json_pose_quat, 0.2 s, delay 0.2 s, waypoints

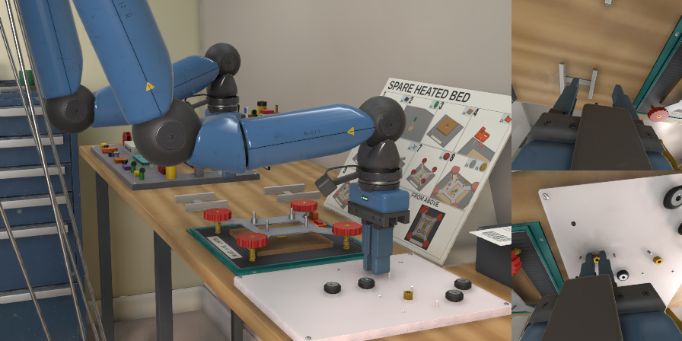R 515 -286 15, 0 0 -100, 9 -100 0, 12. L 447 226 75, 0 1 -100, -1 -100 -1, 64. Base. Camera -97 -1289 405, 37 91 -20, 93 -38 0
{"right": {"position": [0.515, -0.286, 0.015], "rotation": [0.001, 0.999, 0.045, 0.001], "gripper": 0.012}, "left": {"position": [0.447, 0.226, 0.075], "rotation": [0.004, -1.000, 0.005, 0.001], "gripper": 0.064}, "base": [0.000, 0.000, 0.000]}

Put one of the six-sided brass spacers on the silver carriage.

{"right": {"position": [0.515, -0.286, 0.055], "rotation": [-0.003, 0.999, 0.043, 0.000], "gripper": 0.000}, "left": {"position": [0.448, 0.226, 0.076]}}
